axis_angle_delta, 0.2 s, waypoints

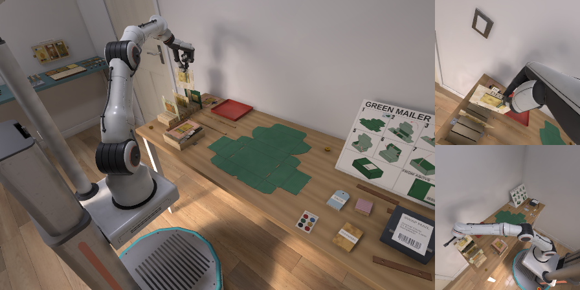R 730 407 274, 0 0 -100, 100 -3 0, 0, tips 21 60 175, 23 76 178, 9 62 91, -14 58 81, -31 59 74. Base. Camera -144 -701 749, 55 58 -60, 66 -74 -10

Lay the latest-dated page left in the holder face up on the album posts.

position: 0.1 0.0 0.0; rotation: -0.38 0.92 0.00 0.2; thumb: 0.4 2.7 -1.2; index: 0.6 -3.0 -1.5; middle: 0.0 0.0 -0.2; ring: 0.0 0.1 -0.1; little: 0.0 0.0 -0.1
